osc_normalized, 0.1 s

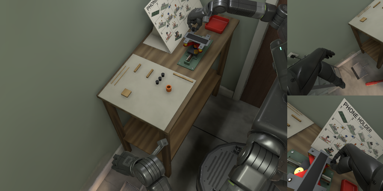R 575 -361 946, 6 0 -100, 100 3 6, 2, tips 15 34 124, 16 58 125, 7 44 70, -10 40 63, -21 39 56. L 396 428 987, 0 0 -100, -100 0 0, 96, tips 15 12 123, 21 -106 124, 4 -106 125, -13 -107 122, -28 -104 102. Base. Camera 114 592 1926, 38 -40 -84, -82 -57 -10

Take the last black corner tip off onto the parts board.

[0.002, -0.001, 0.038, 0.000, 0.000, 0.000, 1.00, 0.000, 0.000, 0.000, 0.000, 0.000, 0.000, 0.000, 0.000, 0.000, 0.000, 0.000, 0.000, -0.001, 0.003, -0.008, 0.000, 0.000, 0.000, 0.000, 0.000, 0.000, -1.00, 0.000, 0.000, 0.000, 0.000, 0.000, 0.000, 0.000, 0.000, 0.000, 0.000, 0.000, 0.000, 0.000, 0.000, 0.000, 0.000, 0.000, 0.000]
